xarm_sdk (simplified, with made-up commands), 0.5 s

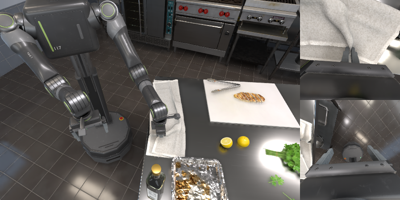R 601 8 194, 0 0 -100, 0 -100 0, 110. L 619 333 25, 2 8 -100, 95 -32 0, 7. Camera 1060 115 834, -64 23 -73, 35 94 -1
right.set_servo_cartesian([600.9, 8.2, 194.2, 179.9, 0.0, 0.0])
right.set_gripper_position(850)
left.set_servo_cartesian([618.7, 333.1, 24.7, -179.9, -4.7, 71.3])
left.set_gripper_position(53)

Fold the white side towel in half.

right.set_servo_cartesian([600.6, 8.3, 194.3, 179.9, 0.1, 0.0])
left.set_servo_cartesian([619.4, 333.8, 22.1, -180.0, -4.7, 71.4])
left.set_gripper_position(184)
